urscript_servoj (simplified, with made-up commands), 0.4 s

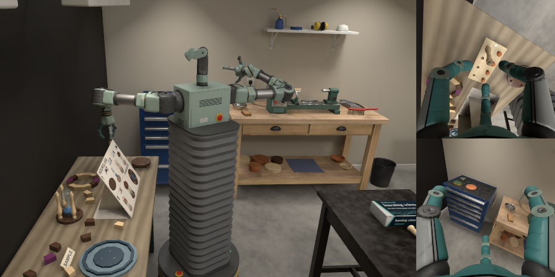R joints 95 115 -66 138 -139 57 -36, 386 -515 586, 96 -20 -19, -24 -92 -30, 142, tips 0 -82 147, 71 41 147, -71 41 147. L joints 93 50 -114 81 -108 80 -56, 546 378 191, 2 0 -100, 46 -89 1, 55, tips 0 36 147, 31 -18 147, -31 -18 147. Torso joints 500. Base. Camera -1510 1016 1014, 76 -53 -37, -56 -83 4
right: servoj([1.6514, 2.0008, -1.1476, 2.4166, -2.4256, 0.9931, -0.6358])
right: rq_move(0)
right: set_thumb([0.000, -0.082, 0.147])
right: set_index([0.071, 0.041, 0.147])
right: set_middle([-0.071, 0.041, 0.147])
left: servoj([1.6243, 0.8766, -1.9891, 1.4126, -1.8821, 1.4009, -0.9788])
left: rq_move(157)
left: set_thumb([0.000, 0.036, 0.147])
left: set_index([0.031, -0.018, 0.147])
left: set_middle([-0.031, -0.018, 0.147])
set_torso([0.500])
set_base([0.000, 0.000, 0.0000])

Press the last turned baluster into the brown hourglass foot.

right: servoj([1.6523, 2.0025, -1.1475, 2.4169, -2.4231, 0.9911, -0.6368])
left: servoj([1.6090, 0.8260, -1.9897, 1.3519, -1.8611, 1.4145, -1.0252])
left: rq_move(156)
left: set_middle([-0.031, -0.017, 0.147])
